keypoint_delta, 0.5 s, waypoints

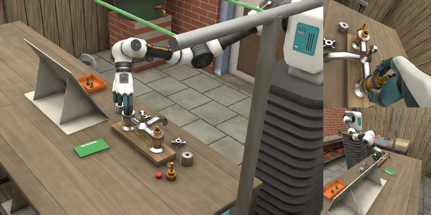R -112 828 1387, 0 100 1, 6 1 -100, 41, tips 15 19 125, 24 75 125, 6 75 125, -10 40 66, -22 39 59. Base. Camera 949, 1 51 86, 100 -2 0

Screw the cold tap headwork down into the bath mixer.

R500499500493500471510500527t502526493i499487497m500487496r500500498l500500498 B500500500
